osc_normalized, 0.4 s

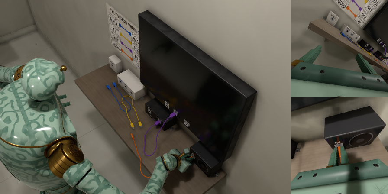R 600 -312 856, 78 10 -61, 12 -99 0, 9. L 214 418 798, 99 -10 -7, -6 -92 38, 110. Base. Camera 47 -850 2169, 33 57 -75, 86 -51 -1

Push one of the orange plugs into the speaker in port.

[0.067, 0.008, -0.005, 0.000, 0.000, 0.000, 1.00, 0.000, 0.000, 0.000, 0.000, 0.000, 0.000, -1.00, -0.001, -0.001, -0.001]
